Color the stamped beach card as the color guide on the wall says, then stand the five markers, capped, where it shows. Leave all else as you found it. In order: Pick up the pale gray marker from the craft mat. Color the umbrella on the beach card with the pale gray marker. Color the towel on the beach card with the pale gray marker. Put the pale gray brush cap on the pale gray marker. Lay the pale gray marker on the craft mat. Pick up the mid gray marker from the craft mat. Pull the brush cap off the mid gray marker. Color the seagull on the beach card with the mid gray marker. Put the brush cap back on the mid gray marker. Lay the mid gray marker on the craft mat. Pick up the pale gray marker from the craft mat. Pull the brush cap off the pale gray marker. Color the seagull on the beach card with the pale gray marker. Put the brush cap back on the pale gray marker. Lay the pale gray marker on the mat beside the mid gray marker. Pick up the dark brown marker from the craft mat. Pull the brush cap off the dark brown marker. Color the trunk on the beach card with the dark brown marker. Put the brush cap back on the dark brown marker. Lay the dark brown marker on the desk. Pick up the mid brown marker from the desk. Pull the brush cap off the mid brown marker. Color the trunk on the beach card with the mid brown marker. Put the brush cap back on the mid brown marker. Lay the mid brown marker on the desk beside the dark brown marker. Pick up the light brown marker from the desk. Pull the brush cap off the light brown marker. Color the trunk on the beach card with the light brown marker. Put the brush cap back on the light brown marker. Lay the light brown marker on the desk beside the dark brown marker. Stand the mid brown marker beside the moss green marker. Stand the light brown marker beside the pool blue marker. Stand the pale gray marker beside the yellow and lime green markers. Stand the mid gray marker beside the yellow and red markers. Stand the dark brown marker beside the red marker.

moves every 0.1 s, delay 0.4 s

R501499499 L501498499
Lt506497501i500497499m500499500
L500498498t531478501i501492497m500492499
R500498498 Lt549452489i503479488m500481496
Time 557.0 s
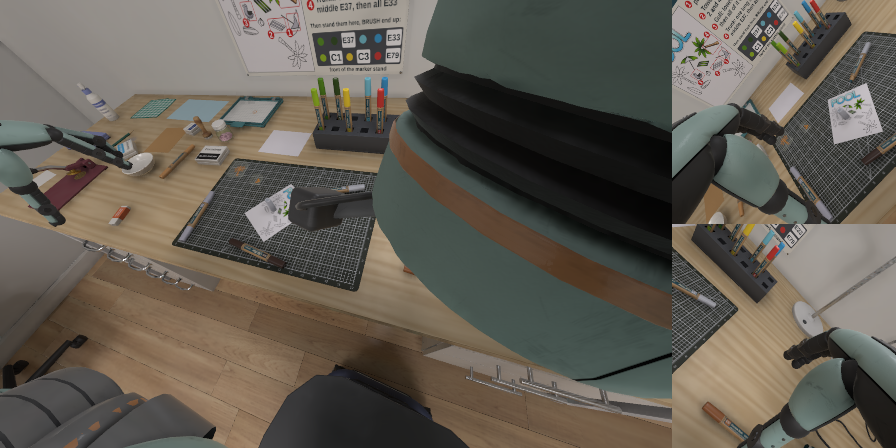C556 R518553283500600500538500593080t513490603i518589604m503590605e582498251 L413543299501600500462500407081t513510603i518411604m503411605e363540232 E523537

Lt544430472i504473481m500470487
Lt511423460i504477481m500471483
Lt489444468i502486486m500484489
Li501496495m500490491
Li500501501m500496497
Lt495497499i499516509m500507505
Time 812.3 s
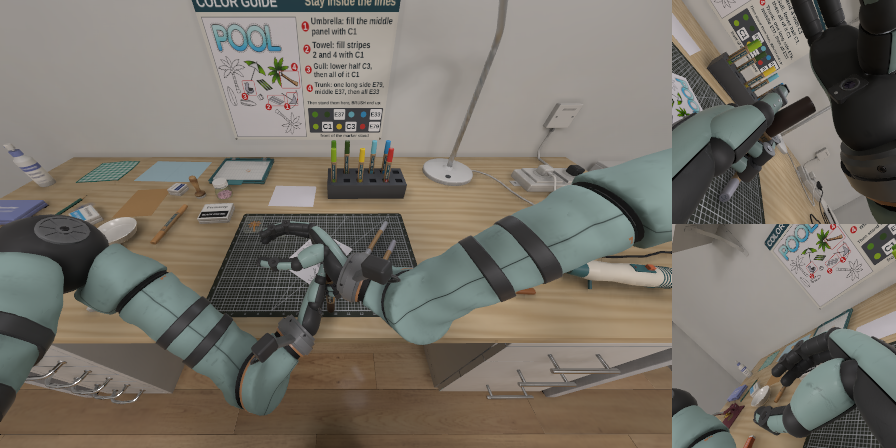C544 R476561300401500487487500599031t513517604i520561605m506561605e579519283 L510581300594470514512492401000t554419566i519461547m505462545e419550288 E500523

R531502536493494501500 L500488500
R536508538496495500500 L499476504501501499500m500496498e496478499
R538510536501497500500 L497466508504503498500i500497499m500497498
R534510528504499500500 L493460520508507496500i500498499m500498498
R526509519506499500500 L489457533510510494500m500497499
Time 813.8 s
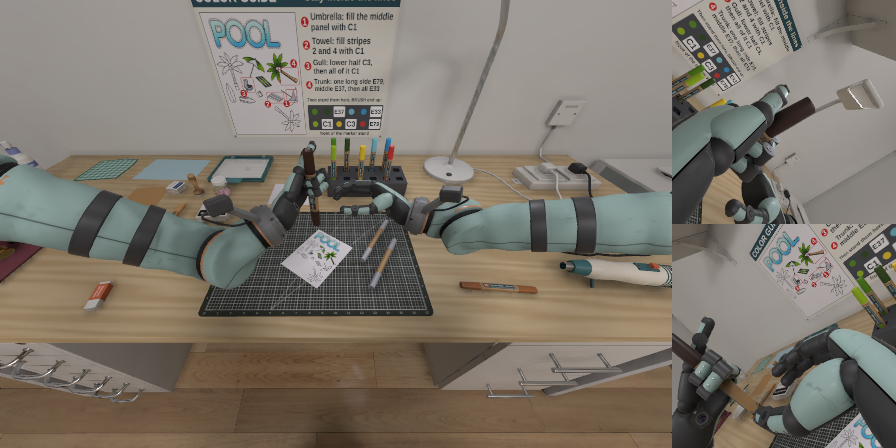C544 R503561326403500476476500597031t513517604i520561605m506561605e603531274 L503546321595468499497495400000t554419566i519462547m505462545e409515276 E500523

hold
hold
L499499499
R499498499
hold
hold
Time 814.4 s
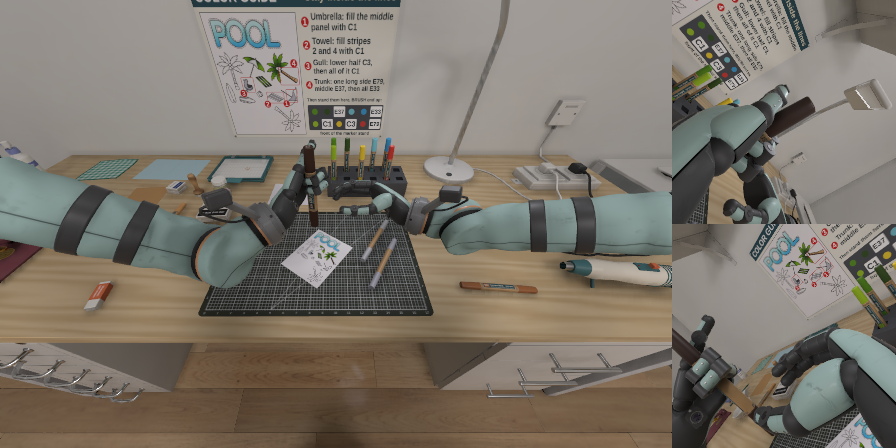C544 R503561326403500477477500597031t513517604i520561605m506561605e603531274 L503545321595469501499492400000t554419566i519461547m505462545e409513275 E500523

R500498498
L500499499
R498498498
R495499498
R490499497e492501506
R484498495e489502508
R481498494e488504509
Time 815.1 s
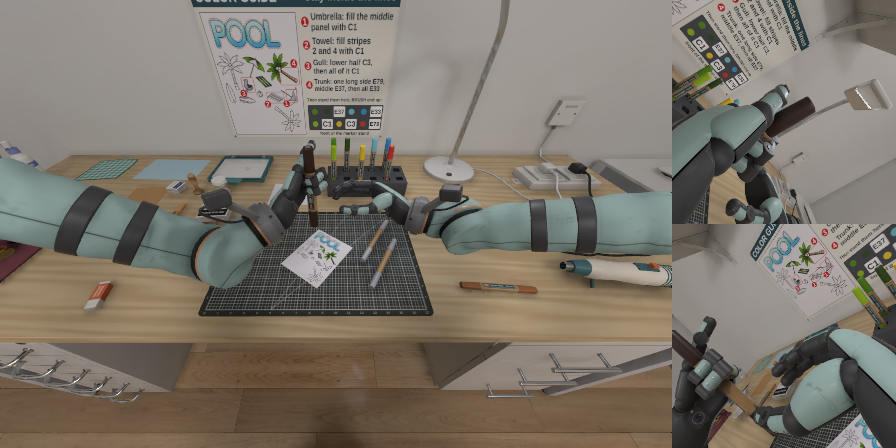C544 R503561326403500477477500597031t513517604i520561605m506561605e603530274 L502546321595469501499492400000t554419566i519461547m505462545e409513275 E500523

R481499495e488504509
R484499496500500501500e489503508
R488498496
R493498497
L500498498
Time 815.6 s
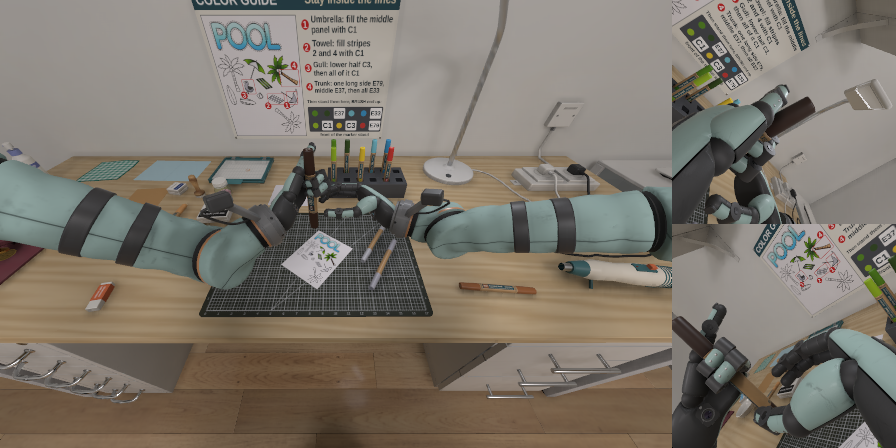C544 R496562325403500476476500597031t513517604i520561605m506561605e599532277 L502546321595469501499492400000t554419566i519461547m505462545e409514276 E500523

hold
Rt500503500i500497500m500497500
Rt500505500i500495500m500494500
Rt500505500i500495500
Rt500505500i500495500m500494500
Rt500504500i500495500m500494500
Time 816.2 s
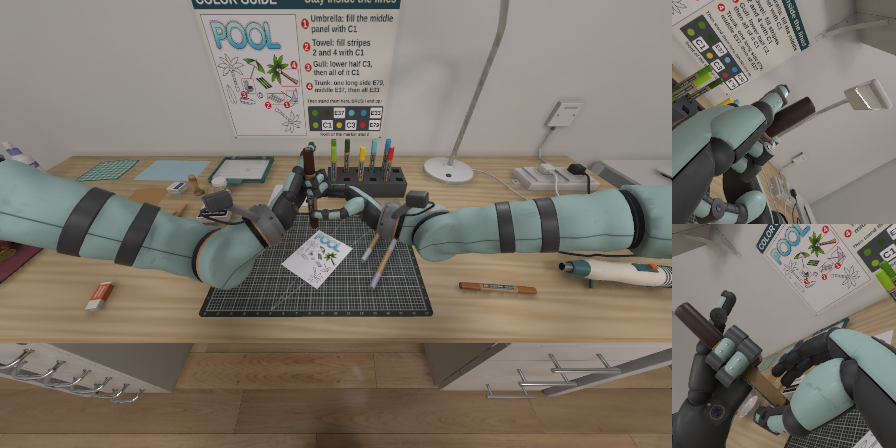C544 R491561324403499476476500597031t513517604i520561605m506561605e596532279 L502546321595469501499492400000t554419566i519461547m505462545e409514276 E500523

Rt500504500i500495500m500494500
Rt500504500i500495500m500494500
Rt500499500i500495500m500494500
Ri500494500
Ri500494500m499500499
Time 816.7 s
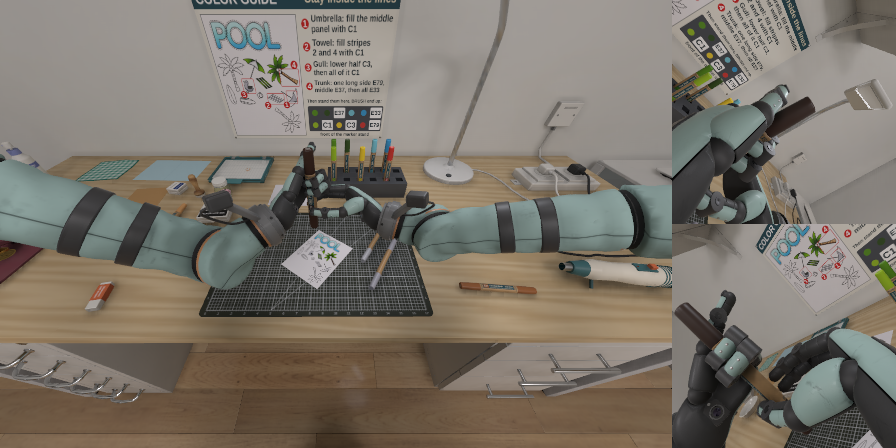C544 R491561324403499476476500597018t513524604i520554605m506553606e596532279 L502546321595469501499492400000t554419566i519461547m505462545e409514276 E500523

Ri500494500
Rt500508498i500497498m499495498 Li500498499
Rt501514496i499495497m500492497 Li500497499
Rt501519494i498493496m500490496
hold
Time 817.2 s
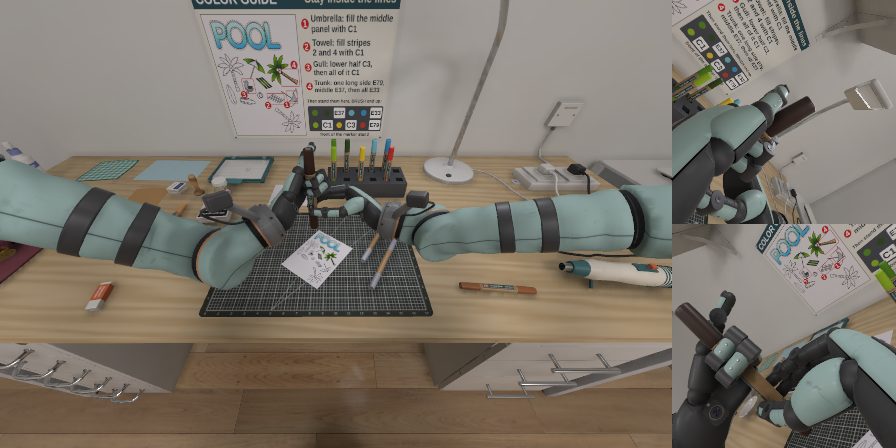C544 R491561324403499477477500597012t513523605i520548606m506548606e596532279 L502546321595469501499492400000t554419566i519461547m505462545e409514276 E500523

Rt501517495i498492497 Lm500496498
hold
hold
hold
Li500499499m500499498
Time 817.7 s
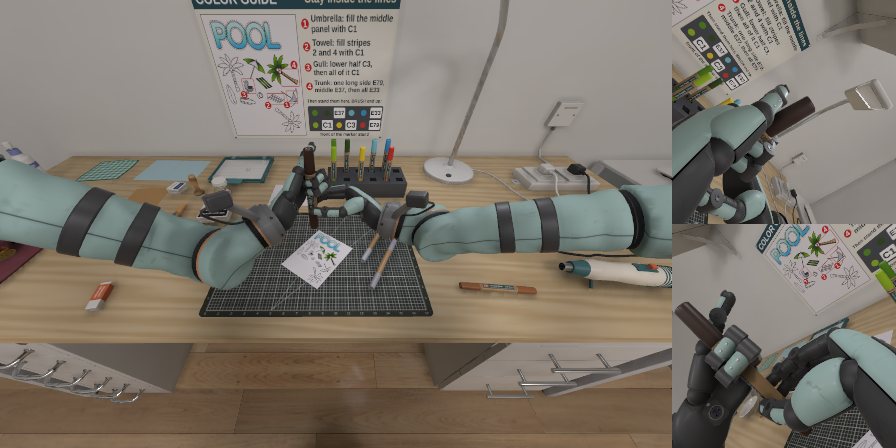C544 R491561324403499477477500597009t513525604i520547605m506546605e596532279 L502546321595469502499492400000t554419566i519461548m505462545e409514276 E500523

Li499500512m500501514
Li499490527m499490534
Li500484531m499480540
Li500480524m499478529
Li500486513
Li500493504m500493504
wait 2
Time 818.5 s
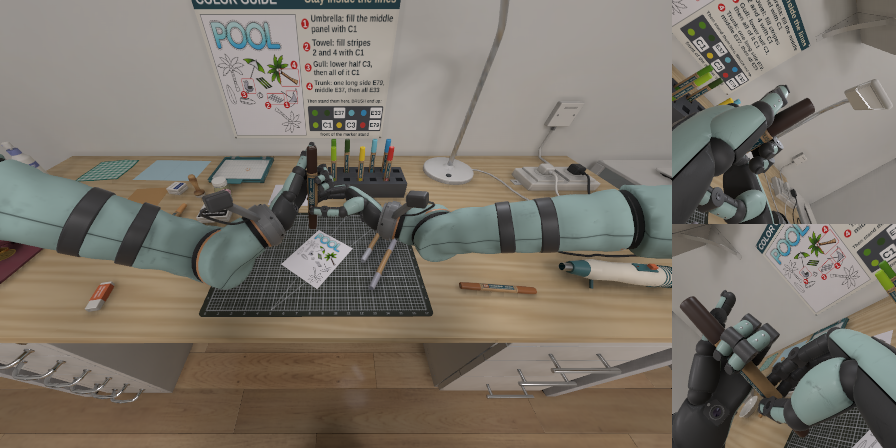C544 R491561324403499476476500597008t513525604i520547605m506546605e596532279 L502546321595469501499492400000t554420567i519460565m505462566e409514276 E500523

hold
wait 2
L498499500
L494499503e495505500
L488498507e489509498
Rt502516495m498491496 L481497512e485508495
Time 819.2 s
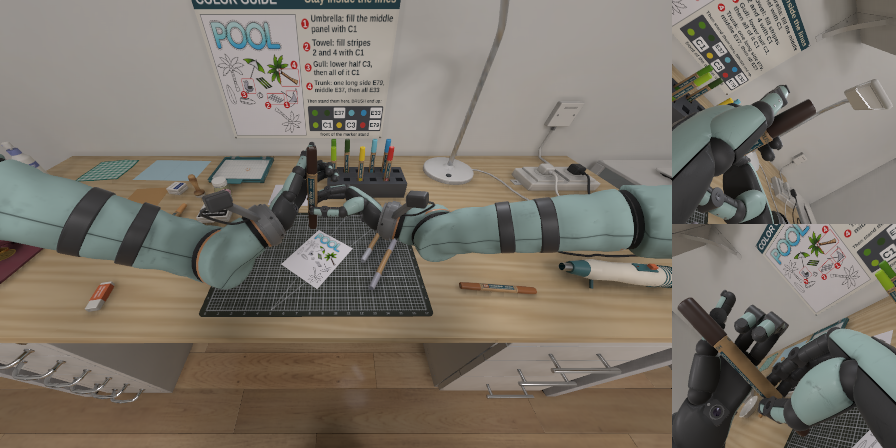C544 R491561324403499476476500597008t513525604i520547605m506546605e596532279 L502546321595469501499492400000t554420567i519443583m504442587e409514276 E500523

L481498512e487506495
L486498509
L492498504
hold
hold
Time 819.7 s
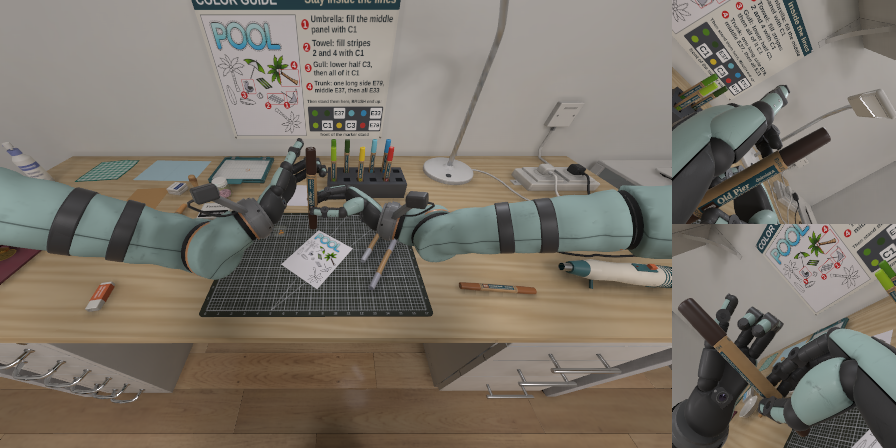C544 R491562324403499476476500597008t514525604i520547605m506546605e596532279 L496546326595469501499492400000t554420567i519443583m504442587e404516274 E500523

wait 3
L501498500
hold
hold
L500498498
hold
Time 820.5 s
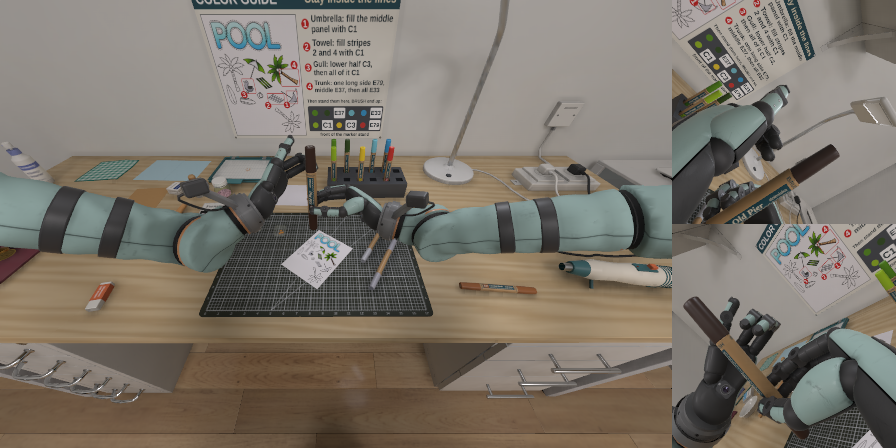C544 R491561324403499476476500597008t514525604i520547606m505546605e596532279 L493546328595469501499492400000t554420567i519443583m504442587e402517273 E500523

hold
R504499499501500498500
R510501500503499496500
R519504501506497492500
R528506503508495488500
R537508505510493484500
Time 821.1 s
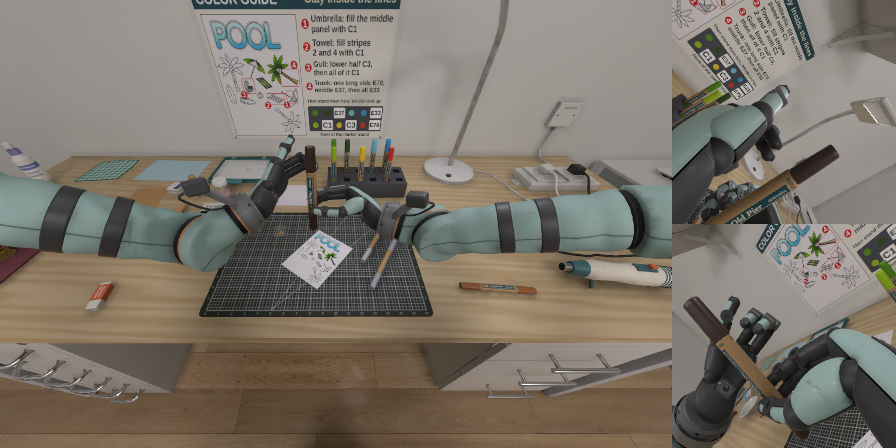C544 R491561324403499476476500597008t514525604i520547606m505546605e596532279 L493546328595469501499492400000t554420567i519443583m504442587e402517273 E500523

R544511506512492480500t500516495m500491495e502471489
R548512507512492478500
R549513508512492476500e501480490
R549514508512492476500e503489492
R549514509511492476500e504495494
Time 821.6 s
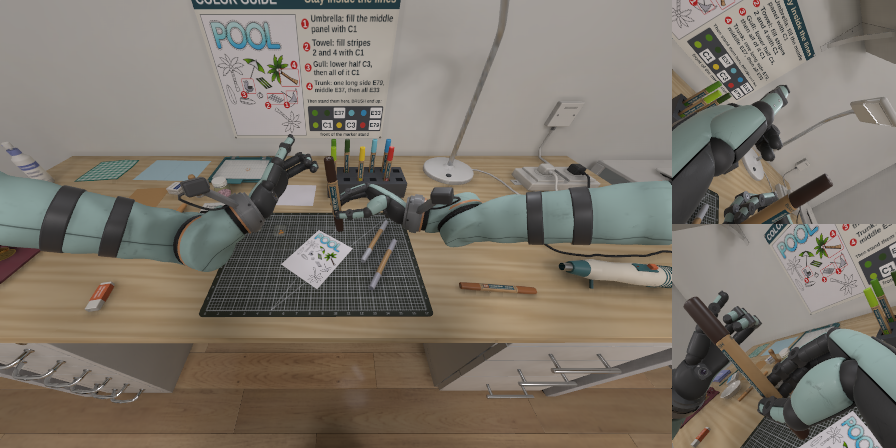C544 R504566326406520471469493595008t514525604i520547606m505546605e601526274 L493546328595469501499492400000t554420567i519443583m504442587e402517273 E500523

R548513509510491475500e502496496
R548514508510492474500e501499499
R547514508509492474500e500501501
R547516510508491474500e500505502
R547516511507491474500e498506505
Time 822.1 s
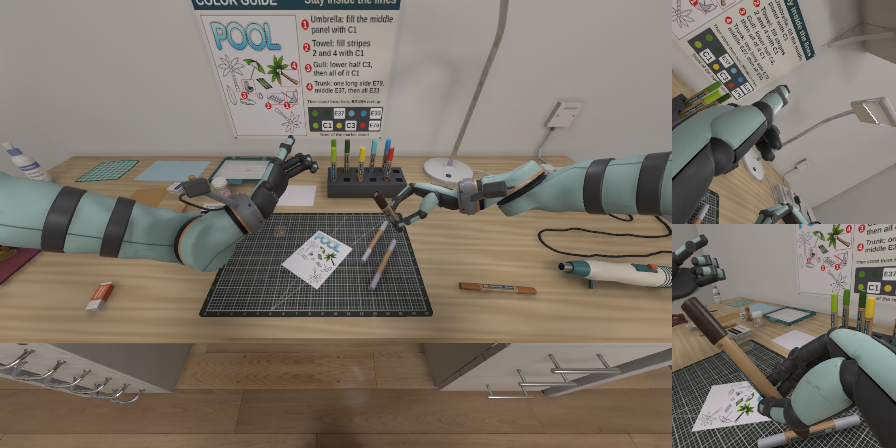C544 R532575331430563468451490587008t514525604i520547605m506546605e604517267 L493546328595469501499492400000t554420567i519443583m504442587e402517273 E500523

R547517510506492475500e497507507
R544515510505491475500e497510508
R542516510504491475500e496513510
R535514509504492479500e495511510
R527513507503493483500e496511509
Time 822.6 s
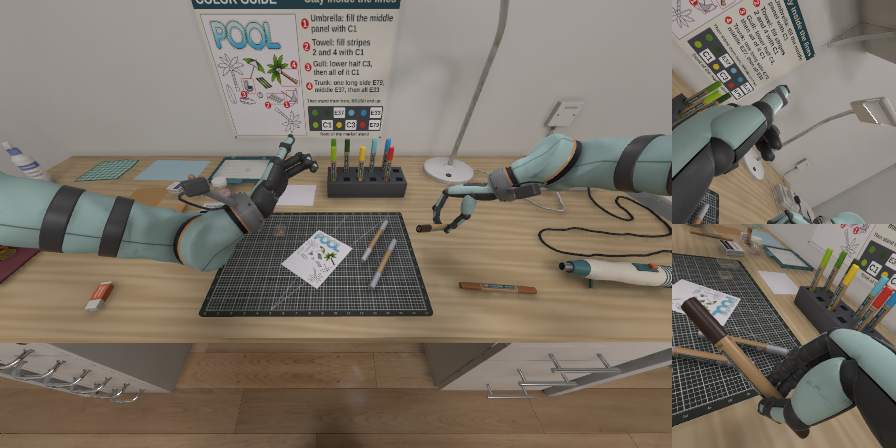C544 R560586337473592473437505577008t514525604i520547605m506546605e605517266 L493546328595469501499492400000t554420567i519443583m504442587e402517273 E500523

R517511504502495489500
R510512501501497494500
R504512500500499497500
R500513499
R499511499
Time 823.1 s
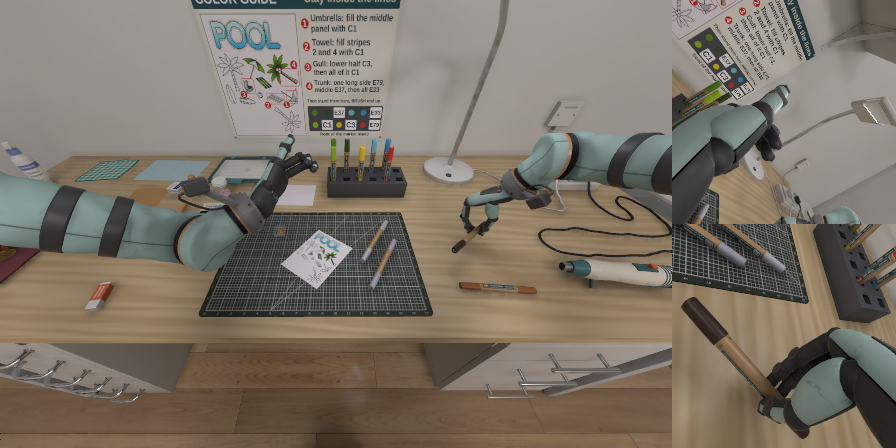C544 R583595343515597479432526569008t514525604i520547605m506546605e605522269 L493546328595469501499492400000t554420567i519443583m504442587e402517272 E500523

R499508498t500512497i499494498m499493497
R499503498t500504499i499498499m500498499
Rt500499500i500501500m500501500
R499498499t500499500i500502500m500501500
Rt500498500i500502500m500502500
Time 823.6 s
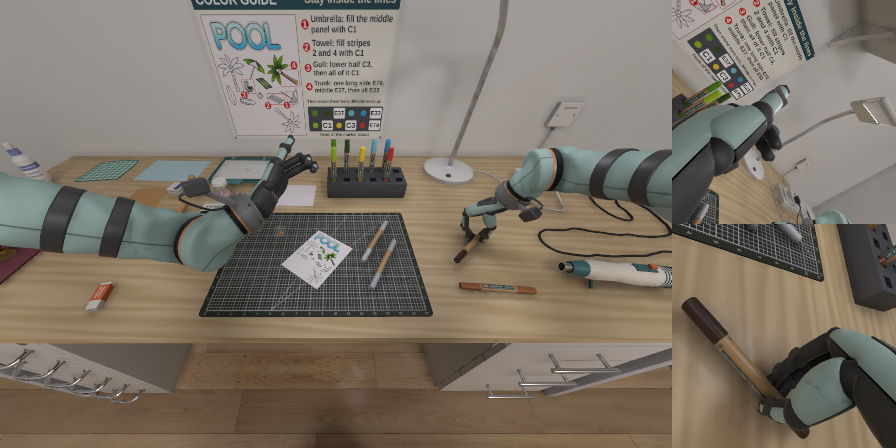C544 R586603343521596480432530567008t514525604i520547605m506546605e604526271 L493546328595469501499492400000t554420567i519443583m504442587e402517273 E500523

Rt500498500i500503500m500502500
Rt500495500i500507500m500507500
Rt500492500i500511500m500513500
Rt499495500
Rt499499500i500507500
